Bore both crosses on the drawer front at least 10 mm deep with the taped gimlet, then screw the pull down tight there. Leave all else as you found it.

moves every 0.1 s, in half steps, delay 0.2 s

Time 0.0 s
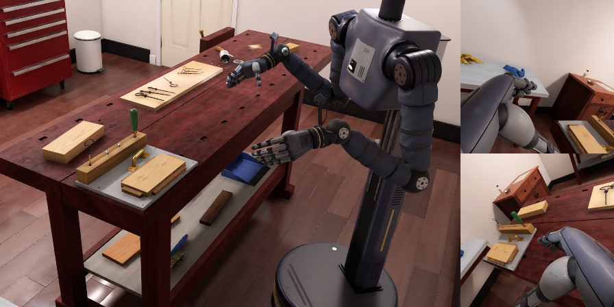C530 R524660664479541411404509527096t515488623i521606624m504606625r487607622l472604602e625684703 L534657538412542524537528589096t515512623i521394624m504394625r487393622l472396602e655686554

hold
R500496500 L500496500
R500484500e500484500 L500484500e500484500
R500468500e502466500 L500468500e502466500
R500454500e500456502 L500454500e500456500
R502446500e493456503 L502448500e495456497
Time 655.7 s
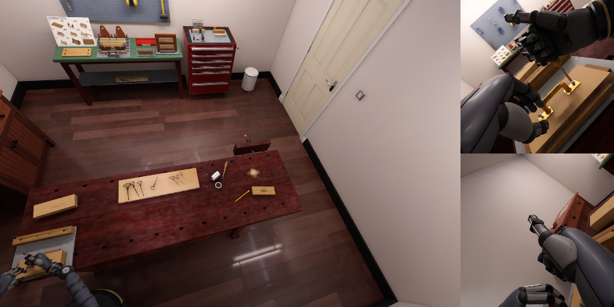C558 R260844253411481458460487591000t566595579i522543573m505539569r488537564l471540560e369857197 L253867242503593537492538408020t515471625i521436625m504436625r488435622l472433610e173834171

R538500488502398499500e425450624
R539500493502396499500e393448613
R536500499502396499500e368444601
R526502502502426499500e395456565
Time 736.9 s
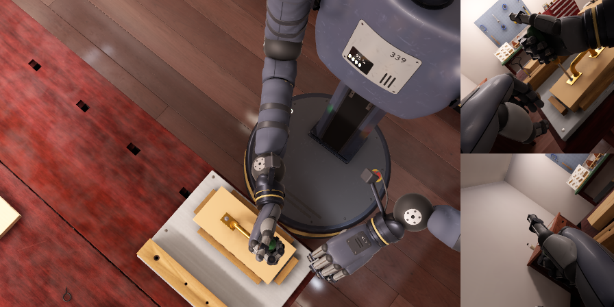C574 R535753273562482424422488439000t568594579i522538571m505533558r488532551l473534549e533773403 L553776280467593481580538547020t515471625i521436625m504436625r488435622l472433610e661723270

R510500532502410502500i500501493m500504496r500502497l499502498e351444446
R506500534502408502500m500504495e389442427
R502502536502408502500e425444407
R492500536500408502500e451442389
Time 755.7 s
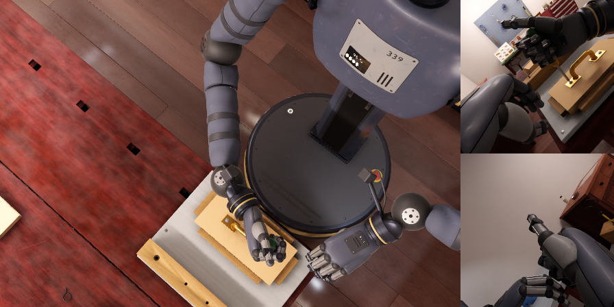C574 R540753281595480476473489404000t568594579i522538569m505533557r488532550l473533548e497764394 L553776280468593481580538547020t515471625i521436625m504436625r488435622l472433610e661723270

R486500532500410502500e481434370
R484498528500414502500e507428362
R484496522500428502500e529436376
R492496512500458502500e525458424
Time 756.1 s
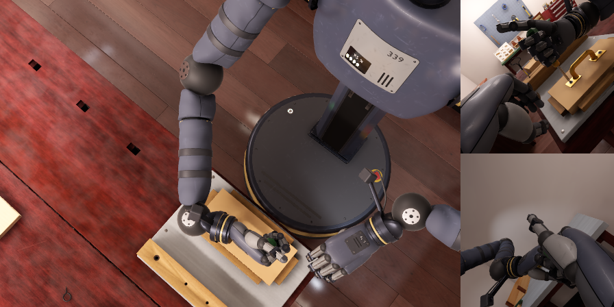C574 R538754291590481539538489408000t568594579i522538569m505533557r488532550l473533548e489752371 L553776281468593481580537547020t515471625i521436625m504436625r488435622l472433610e661723270

R498498506498484502500
R498500504498496500500i501502495
Rm500504498r501502498
hold
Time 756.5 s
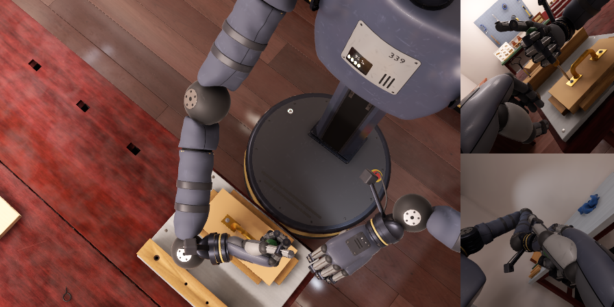C574 R535754294572481567566489425000t568594579i522538569m505533557r488532550l473533548e493744355 L553776280468593481580538547020t515471625i521436625m504436625r488435622l472433610e661723270

Ri500502495
R500504500r500502498
R500510502
R498514502
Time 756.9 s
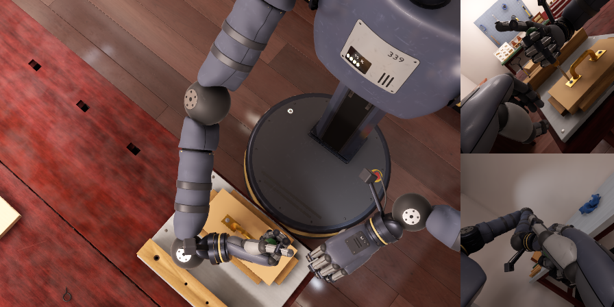C574 R535754295572481567566489426000t568594579i522538569m505533557r488532550l473533548e493743354 L553776280468593481580538547020t515471625i521436625m504436625r488435622l472433610e661723270

R502514498500508500500i500501499m500502501r500501502l499501502
R508516488500536500500
R512514480502560500500r500502501
R512514476502576496500i500501498r500502501l500501501
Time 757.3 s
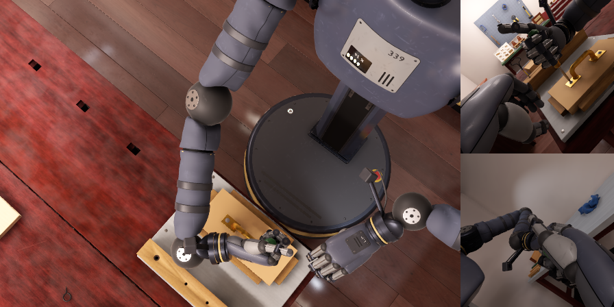C574 R535755295573482566565488425000t568594579i522538570m506533557r488532551l473533548e493744355 L553776281468593481580538547020t515471625i521436625m504436625r488435622l472433610e661723270

R510512468502586494500i500501492m500505496r500503495l499503496e519576632
R504512464502592494500
R500512462502594494500
R492512462502594494500
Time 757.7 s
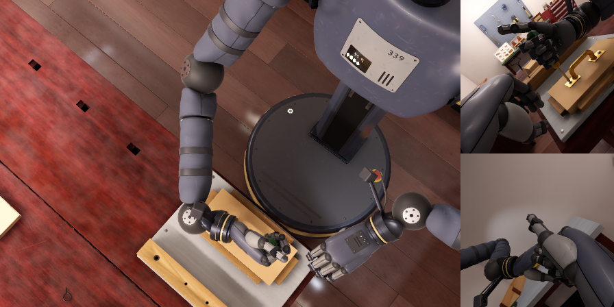C574 R539755288596484522520488403000t568594579i522539571m506533559r488532552l473533550e490757379 L553776281468593481580538547020t515471625i521436625m504436625r488435622l472433610e661723270

R484512464500594494500
R480512468500592494500
R478510472500588496500
R478506480500568496500
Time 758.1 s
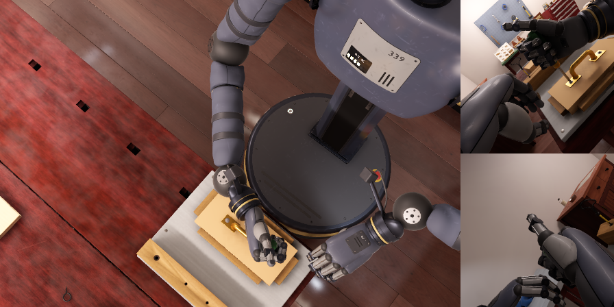C574 R539755278589483457455487412000t569594579i522538569m506533557r488532550l473533548e507769398 L553776281468593481580538547020t515471625i521436625m504436625r488435622l472433610e661723270

R486494490500536496500m499505498
R498488502498492496500
R510488516498448496500
R514492526498420498500
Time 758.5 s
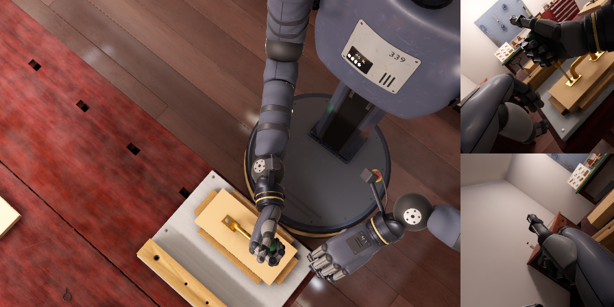C574 R535755272561483422421488440000t568594579i522538569m506533557r488532550l473533548e536773402 L553776280467593481580538547020t515471625i521436625m504436625r488435622l472433610e661723270

R514496530500410498500
R512498532500408500500
R508500534500408502500
R500500534500408502500
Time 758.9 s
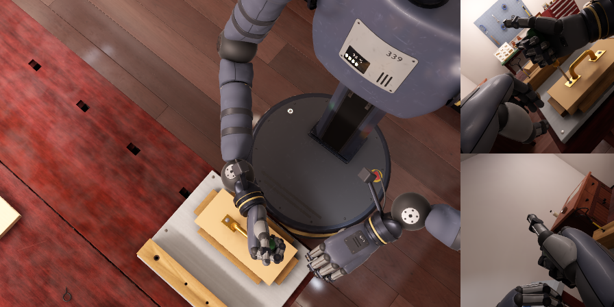C574 R538754279590481460458489410000t568594579i521538569m505533557r488532550l472533548e505768398 L552776281468593481580538547020t515471625i521436625m504436625r488435622l472433610e661723270

R490500536500408502500
R484498534500410502500
R484498528500414502500
R486498522498428502500
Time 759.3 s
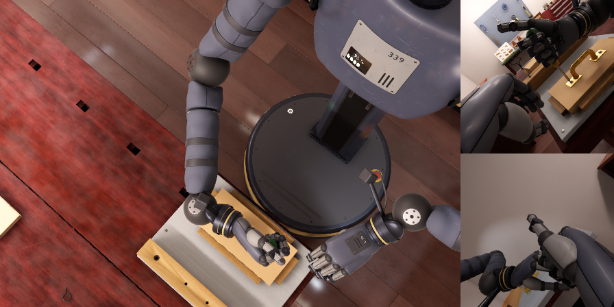C574 R539754288595481525523489403000t568594579i521538569m505533557r488532550l472533548e492758378 L553776280468593481580538547020t515471625i521436625m504436625r488435622l472433610e661723270

R492496514498458500500
hold
R498500504i501502495r500502498
Rm500504498
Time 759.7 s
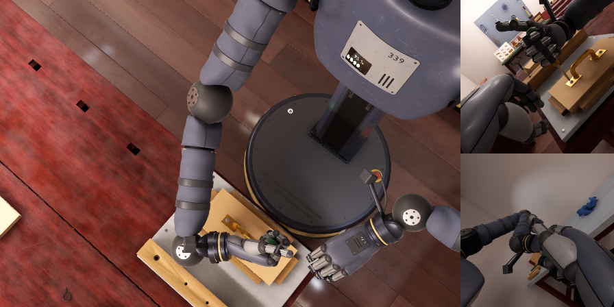C574 R535754294573481566565489425000t568594579i521538569m505533557r488532550l472533548e494746356 L553776280468593481580538547020t515471625i521436625m504436625r488435622l472433610e661723270

hold
Ri500501499m500502501r501501502l500501502
R502504498r501502501
R500510500r500502501
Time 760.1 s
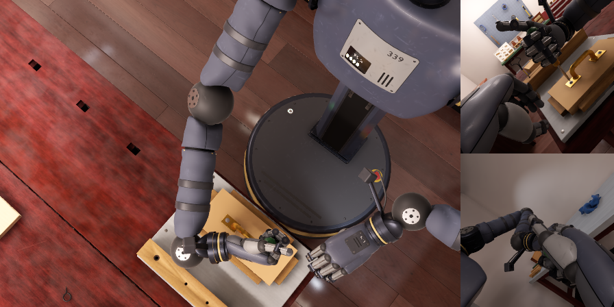C574 R535754295572481567566488426000t568594579i522538569m505533557r488532550l472533548e495745355 L553776280468593481580538547020t515471625i521436625m504436625r488435622l472433610e661723270

R498516502i500502493m500505496r500502495l499502496
R502516498500508500500i500501495m500503497r500502497l499502498e496504508
R508516488502534500500i500501498m500502500r500502501l500501501e477532560
R512516478502562500500i500501497m500502499r500502500l499501501e473560608
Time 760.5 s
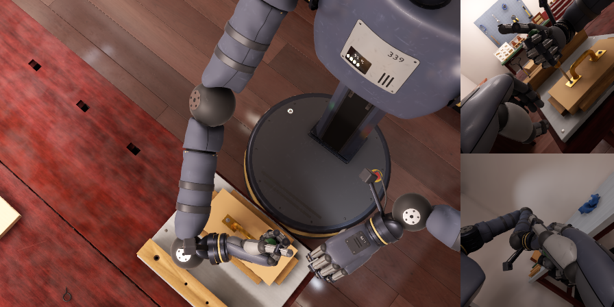C574 R535755295572482567566488426000t567594579i522538571m505533559r488532552l473533550e496745354 L553776280468593481580538547020t515471625i521436625m504436625r488435622l472433610e661723270

R512516470502586498500r500502500e491574640
R508514464502600494500i501501491m499506496r500503495l499503495e518576648
R502512460502606494500e551572639
R496512456502606494500e583566617
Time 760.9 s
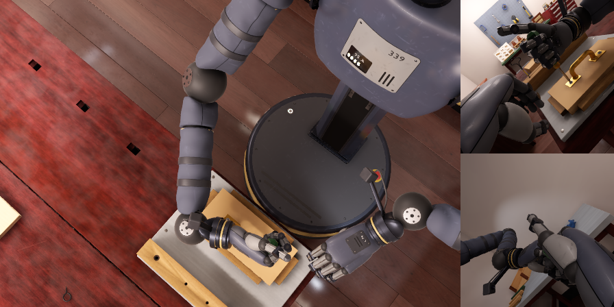C574 R539755290593484534532488406000t568594579i522539571m506533559r488532552l473533550e491755373 L553776281468593481580538547020t515471625i521436625m504436625r488435622l472433610e661723270

R486512458500602494500e617560591
R482512466500592496500i500502494e641550563
R484512480500556496500e608530533
R490512492500522496500e554512511
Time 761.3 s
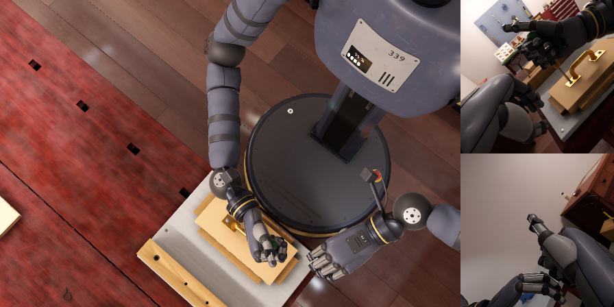C574 R539755279591483462460488409000t568594579i522538569m506533557r488532550l473533547e504768397 L553776281468593481580538547020t515471625i521436625m504436625r488435622l472433610e661723270

R492512498
hold
R494510500m500505498
R494500500
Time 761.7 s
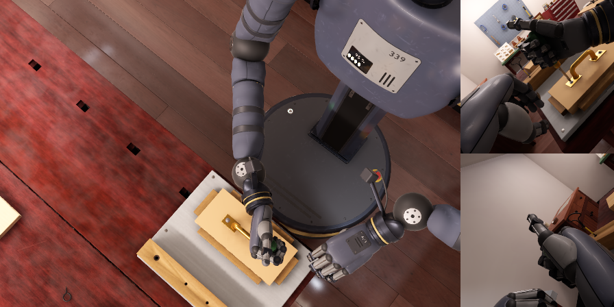C574 R538755275579483442440488421000t568594579i522538569m505533557r488532550l473533547e515771401 L553776281468593481580538547020t515471625i521436625m504436625r488435622l472433610e661723270

R496490504498494496500
R504488514498460498500l499502498
R512490526498424498500i500502495r500502498
R508496534500408500500e389446427
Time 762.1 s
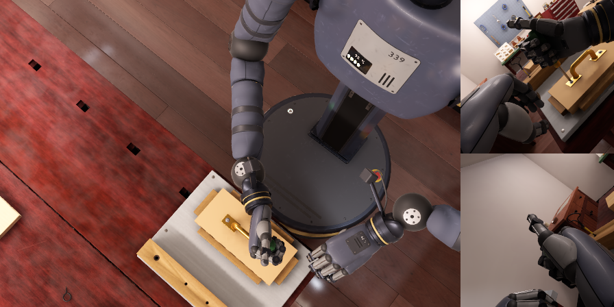C574 R537755276580482443441489420000t568594579i522538569m506533557r488532550l473533547e514771401 L553776280468593481580538547020t515471625i521436625m504436625r488435622l472433610e661723270

R504498536500404500500e413442405
R498498534500404500500e443440385
R492498534500406502500e471436370
R484496532498410502500e495430364
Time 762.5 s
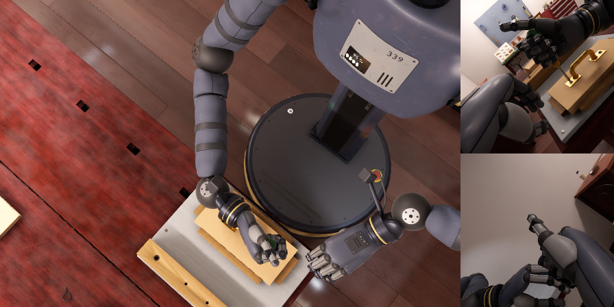C574 R540754284598481499497489401000t568594579i522538569m506533557r488532550l473533547e493761388 L552776280468593481580538547020t515471625i521436625m504436625r488435622l472433610e661723270

R480498528498416502500e521426362
R486498518500442502500e527444400
R494498508500474502500
hold
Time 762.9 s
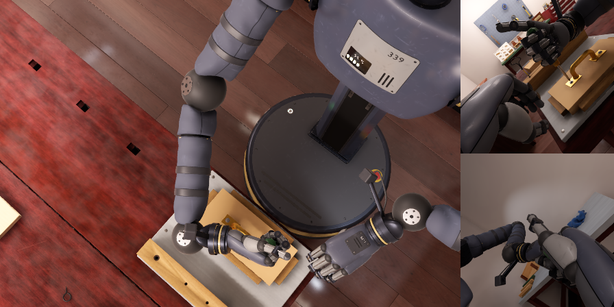C574 R536754293579481558557489419000t568594579i522538569m506533557r488532550l473533547e492748360 L553776280468593481580538547020t515471625i521436625m504436625r488435622l472433610e661723270

Ri501502495m500504498
R500500502
hold
Ri500501499m500502501r500501502l500501502
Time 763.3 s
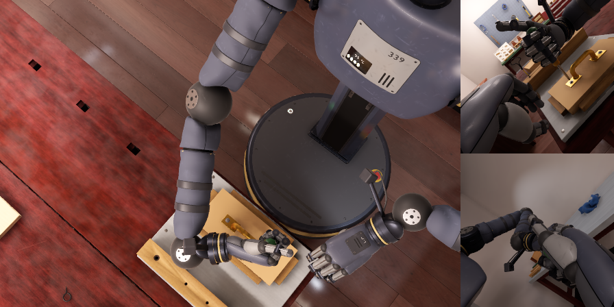C574 R535754295572481567566489426000t568594579i522538569m506533557r488532550l473533547e494744355 L553776280468593481580538547020t515471625i521436625m504436625r488435622l472433610e661723270

R502506500
R502510502
R500516502i500502493m500505496r500502496l499502496
R502516498500508500500i500501498m500502500r501502501l499501501
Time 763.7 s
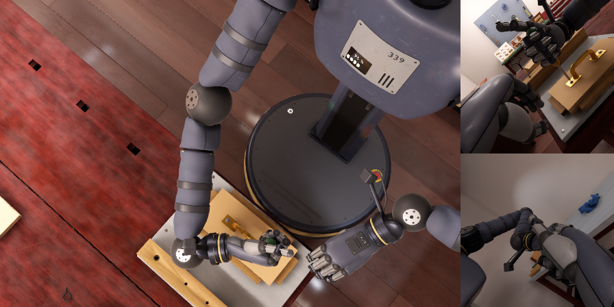C574 R535754295572482567566489426000t568594579i522538571m506532558r488532552l473533549e494744354 L553776280468593481580538547020t515471625i521436625m504436625r488435622l472433610e661723270

R508516488502536500500
R512516478502564498500i500501498m499502500r500502501l499501501
R510514470502586496500l499501501e485572638
R508514464502598496500i500501497r500502500e510572646
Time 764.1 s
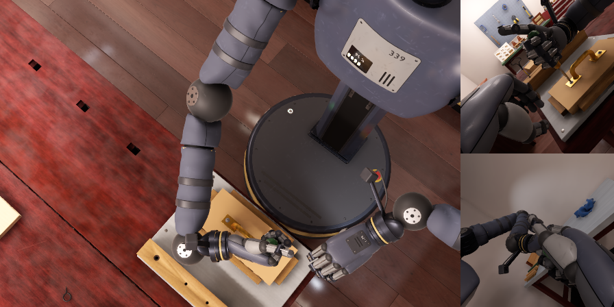C574 R537755294579483559558489419000t568594579i522539571m506533559r489532553l473533550e493747359 L553776281467593481580538547020t515471625i521436625m504436625r488435622l472433610e661723270

R504514460502604494500i500501491m500506495r500503494l499503494e547572638
R496512458502606494500e583568619
R488512458500604494500e619562593
R480512466500592494500
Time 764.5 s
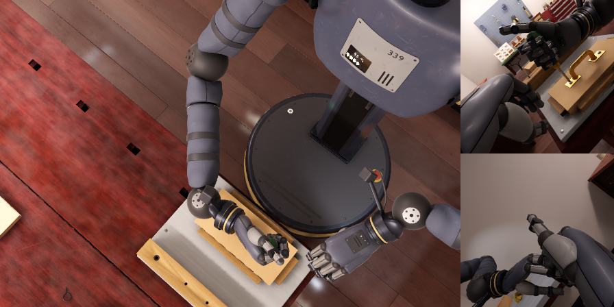C574 R540756284599484498496488401000t568594579i522539571m505533559r488532552l473533550e493761387 L553776281468593481580538547020t515471625i521436625m504436625r488435622l472433610e661723270

R482514480502556494500
R490514492500522496500
R492514498500508496500
hold
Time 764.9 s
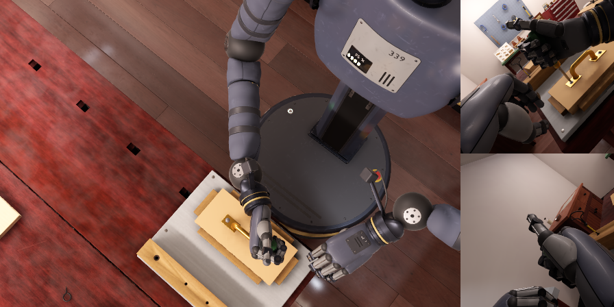C574 R538755276581483444441488420000t568594579i522538569m506533556r488532549l473533546e513770401 L553776281467593481580538547020t515471625i521436625m504436625r488435622l472433610e661723270

hold
R490516494500522496500
R486516488500542496500
R482516488500550496500
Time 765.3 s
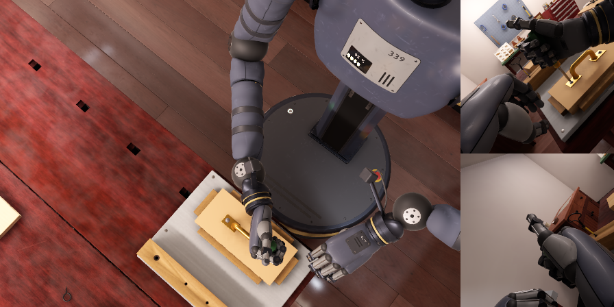C574 R538755275580483442440488421000t569594579i522538569m506533556r488532549l473533546e514771401 L553776281468593481580538547020t515471625i521436625m504436625r488435622l472433610e661723270

R482518488498548496500e658496492
R486518494500532496500e612492491
R490518498e562492495
Re538494496
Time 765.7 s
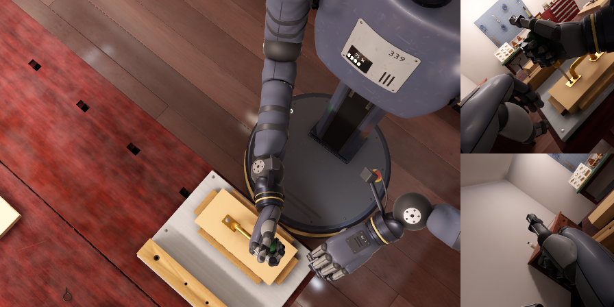C574 R535755272559482421419487442000t569594579i522538569m506533556r488532549l473533546e538772401 L553776281468593481580538547020t515471625i521436625m504436625r488435622l472433610e661723270

hold
R494512502498504496500m499505498
R496504502i500502495
R496494502498500496500r500502498e494502504
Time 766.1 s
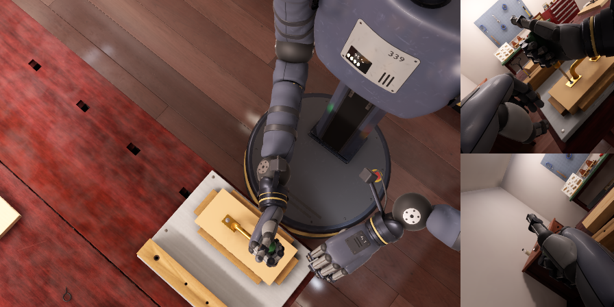C574 R534755271555483419417488446000t569594579i522538569m506533556r488532549l473533546e542772401 L553776281468593481580538547020t515471625i521436625m504436625r488435622l472433610e661723270

R496484502m499505499e482502504
R496472502i501502495
R500462502i501502496m500504498
R500456502500496500500
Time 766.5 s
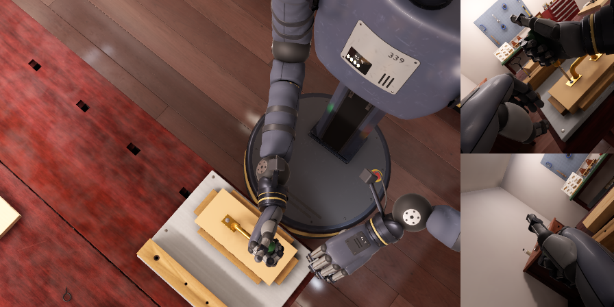C574 R533754271555482419417489446000t569594579i522538569m506533557r488532550l473533546e540772401 L553776280468593481580537547020t515471625i521436625m504436625r488435622l472433610e661723270

R480456496500490500500m500504498
R454464490500488500500i500501500m499502502r500501503l499501502
R428476485500486500500
R414490485500486500500l499501502
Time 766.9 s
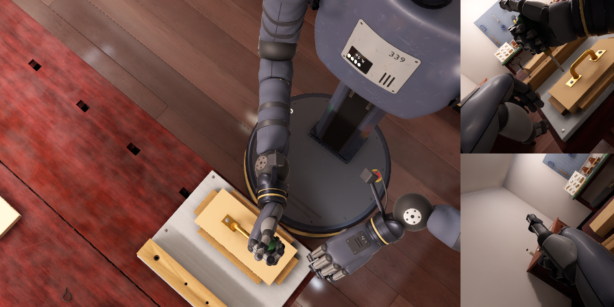C574 R532745272558481421418489443000t569593579i522538569m506533557r488532550l473533546e528772401 L553776280467593481580538547020t515471625i521436625m504436625r488435622l472433610e661723270

R408498491i500501499m500502501r500501502l500501502
R408502497500496500500i500501494m500503496r500502498l500502498e440480497
R408504501500496500500i500501493m500504495r500502494l499502495e452482500
R406506501e456482498
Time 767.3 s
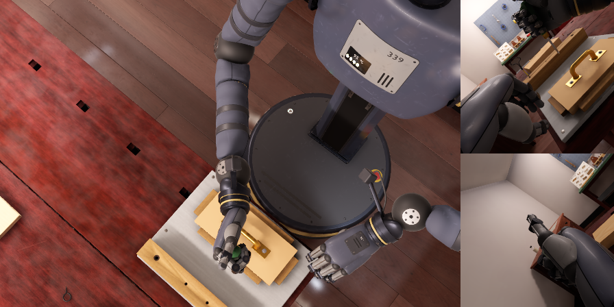C574 R515742269564481426424489437000t568594579i522539572m505533560r488532553l473533550e505768398 L553776280468593481580538547020t515471625i521436625m504436625r488435622l472433610e661723270

R406508501502498500500e462482494
R408506501e474486490
R416510499r500502498e484490484
R426516497500502502500e488492482
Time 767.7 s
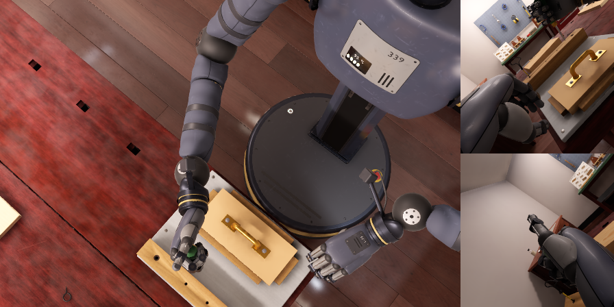C574 R495743269566481427425489435000t567594579i522538570m505532557r488532550l472533547e496764397 L553776280468593481580538547020t515471625i521436625m504436625r488435622l472433610e661723270

R442518495500504502500e494494482
R460518496500506500500e500498486
R480512498e502500492
Re502500496
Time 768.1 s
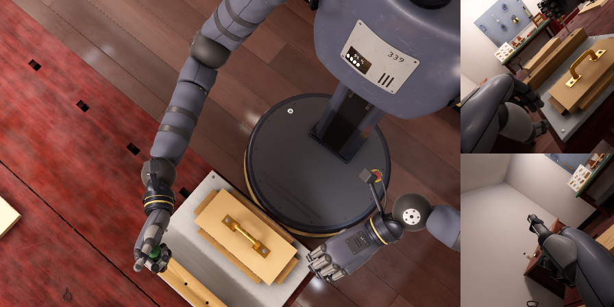C574 R479746268566482427425489435000t567594579i522538570m505532557r488532550l472533547e493762393 L553776280468593481580538547020t515471625i521436625m504436625r488435622l472433610e661723270

hold
hold
R500500500
hold
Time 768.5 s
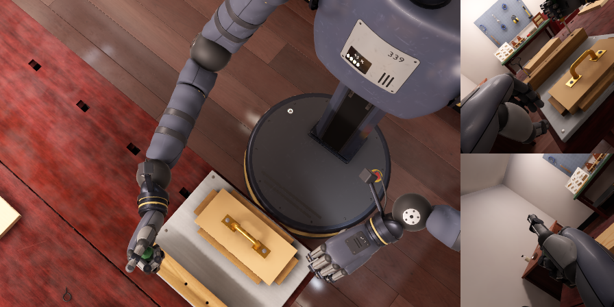C574 R476748268564481426423489437000t567594579i522538570m505532557r488532550l472533547e493762392 L553776280468593481580538547020t515471625i521436625m504436625r488435622l472433610e661723270

hold
R498498502
hold
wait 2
R502508498
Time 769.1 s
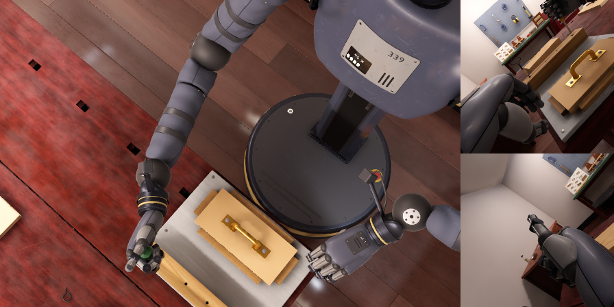C574 R476748268564481426423489437000t567594579i522538570m505532557r488532550l472533547e493762393 L553776280468593481580538547020t515471625i521436625m504436625r488435622l472433610e661723270

R502514498
R500520498
R500520500
hold
hold
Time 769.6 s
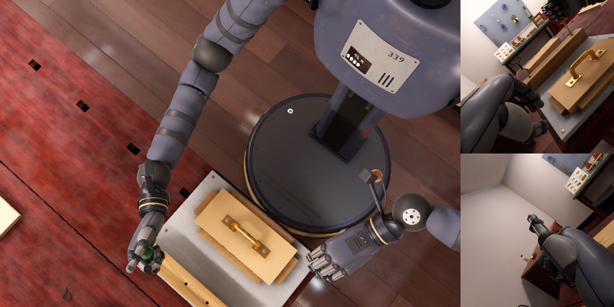C574 R476750268564481426423489437000t567594579i522538570m505532557r488532550l472533547e495763391 L553776280468593481580538547020t515471625i521436625m504436625r488435622l472433610e661723270

R500500500
hold
R500502500
R500510500i500501500m500502502r500501502l500501502
R500522500
R500528500l500501502
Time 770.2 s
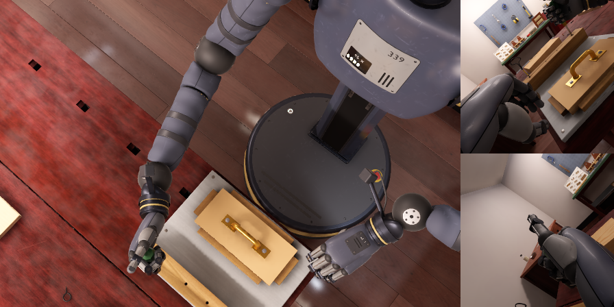C574 R476752268564481426423489437000t567594579i522538570m505532557r488532550l472533547e496763391 L553776280468593481580538547020t515471625i521436625m504436625r488435622l472433610e661723270

R502526500i500501499m500502501r501501502l500501502
R500522500i500501499m500502501
R500518500i500501499m500502501r500501502l500501502
R502510498i500501499m500502501
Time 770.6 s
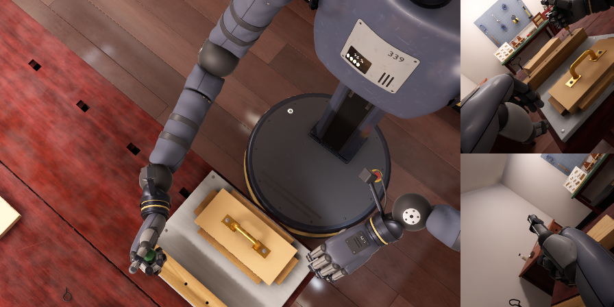C574 R476757268564482425423489437000t567595579i522538572m505532560r488532553l473533550e498764390 L553776280468593481580538547020t515471625i521436625m504436625r488435622l472433610e661723270

R500504498r500502501l499501501
Ri501500494m500503495r500502497l499501498
Ri501500491m500504493r500502492l499502493
Ri500499494m500502494r500502495l499501495
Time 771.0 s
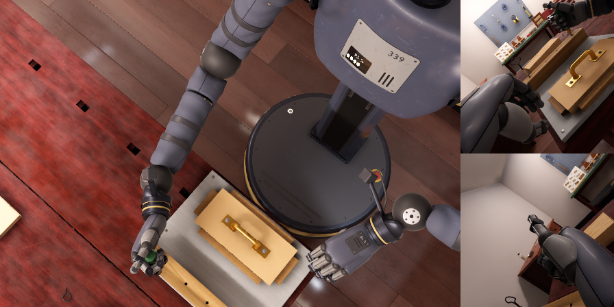C574 R476760268564482425423489437000t566595579i521540574m505533562r488532555l473533552e499764389 L553776280468593481580538547020t515471625i521436625m504436625r488435622l472433610e661723270

Ri500504505m500504510r501501511l500501507
Ri500521525m500517536r501512536l499510528
Ri501534531m499546550r499538550l497530539
Ri501534524m498546539r498544540l496532532
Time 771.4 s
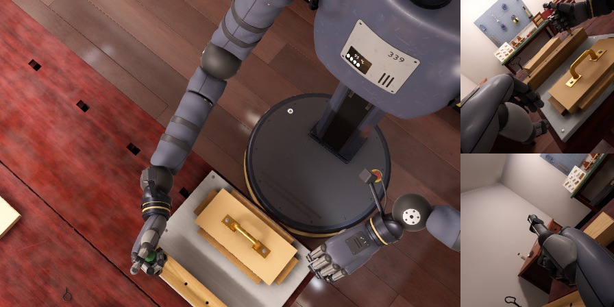C574 R476760268564482425423489437000t567595579i522539572m505533560r488532553l473533550e499764389 L553776280468593481580538547020t515471625i521436625m504436625r488435622l472433610e661723270

Ri501520510m499534515r498532518l497524515
Ri501512503m501515504r499513505
Rr499506501l499505501
hold
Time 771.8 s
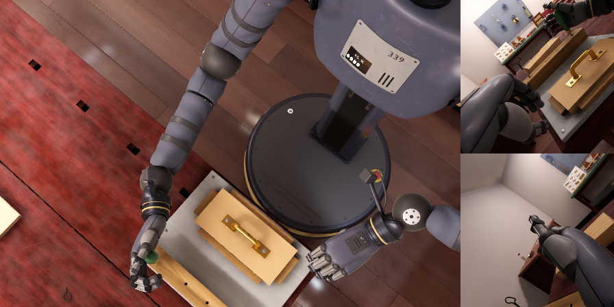C574 R476760268564481426423489437000t565596579i523575604m504578610r487572605l469563590e499764389 L553776280468593481580538547020t515471625i521436625m504436625r488435622l472433610e661723270

Rt499500501m500501500r500503500
hold
hold
R486502508 L506496492t500499500m500501500r500501500
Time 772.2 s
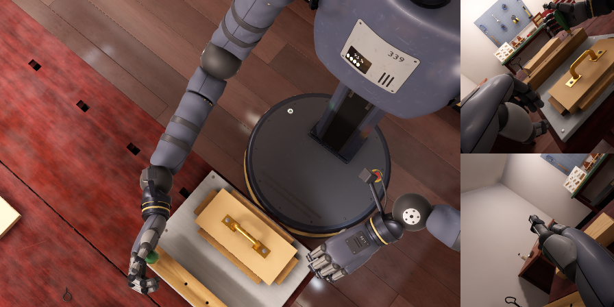C574 R476760268564481426423489437000t565596580i523580605m505584611r486578606l469568591e499764389 L553776280468593481580538547020t515471625i521436625m504436625r488435622l472433610e661723270

R470506516 L512494484t500498500i500502500m500502500r500502500l500502499
R446506519 L518490476t501493499
R430504519 L522490472t500497500i500502500m500503500r500503500l500503500
R424500527t501500499 L524488470t500496499m500501500
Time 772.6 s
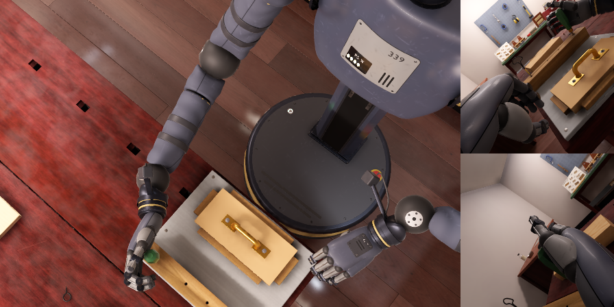C574 R473760270564482426423489437000t564596580i523580605m505584611r487578606l468568591e498764389 L554775279468593481580538547019t515470625i521436625m504436625r488436622l472434609e663721270

R428492535500502500500 L524488470t501491497i500505499m500503499r500503500l500503500
R438466537500504500500 L524488470t500499500i499500500m500501500
R450440533500508500500 L526488470t500495498i500502499m500502499r500503500l500503500
R458430532500508500500 L526488468t499503502i500501501m500502501
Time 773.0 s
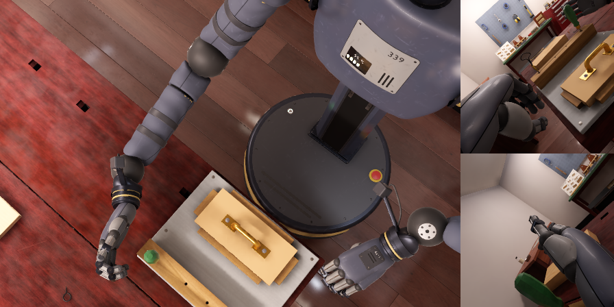C574 R457760275564481425423489437000t564596580i523580605m505584611r487578606l468568591e491760389 L559773272468593481580538547010t515464623i521439625m504439625r488439622l472437609e669713271

R462434530500508500500 L526488468t500501500i500501500m500501500r500503500l501503500
R468448524500508500500 L524488470t501494498i500504499m500502499
R478462518 L520490472t500500501i500502500m500501500r500502500l500502500
R488480510 L516492478t500497500i500502500m500501500
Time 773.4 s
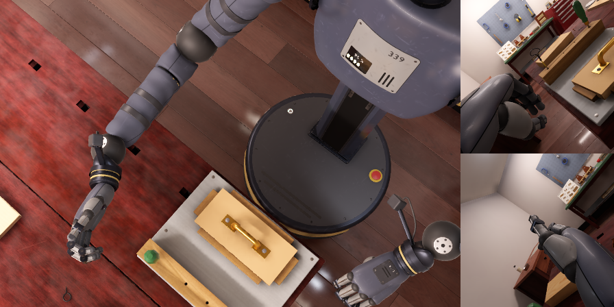C574 R447747282560482422420489441000t565596579i523580605m505584611r487578606l468568591e485758397 L565770266468593481580538547007t515463624i521441625m504441625r488442622l472440609e674705273

R496492502 L512494484t499504502i500500501m500501501
Lt500498500i500501500m500501500
L502500498t501490496i500505498m500503499
Lt500498500i500501500m500501500
